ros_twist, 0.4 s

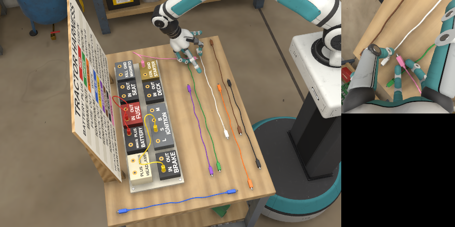R 496 -275 24, -48 12 -87, 84 -20 -50, 38, tips 0 -28 147, 113 -37 129, 16 21 146, -16 21 146, -111 -36 131. Base. Camera 731 747 1171, -6 -55 -84, -98 18 -5

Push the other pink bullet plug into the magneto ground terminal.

twist: {linear: {x: -0.001, y: 0.000, z: -0.009}, angular: {x: 0.00, y: 0.00, z: 0.00}}
gripper: {position: 0.025}
thumb: {thumb_x: 0.000, thumb_y: 0.017, thumb_z: 0.000}
index: {index_x: 0.000, index_y: 0.000, index_z: 0.000}
middle: {middle_x: -0.012, middle_y: -0.017, middle_z: -0.001}
ring: {ring_x: 0.011, ring_y: -0.016, ring_z: -0.002}
little: {little_x: 0.000, little_y: 0.000, little_z: 0.000}
cmd_vel: {linear: {x: 0.000, y: 0.000}, angular: {z: 0.000}}
